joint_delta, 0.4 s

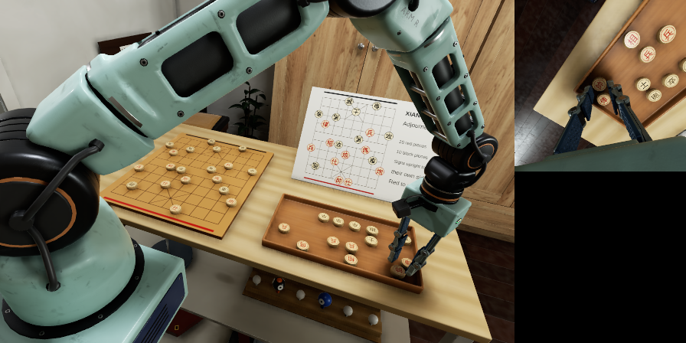R joints 48 54 -7 82 8 45 -21, 386 -460 821, 0 0 -100, 59 81 0, 30. Torso joints 364. Base. Camera -115 -260 1306, 80 23 -55, 32 -95 6

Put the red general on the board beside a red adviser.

R502512501495501493499505 B500500500
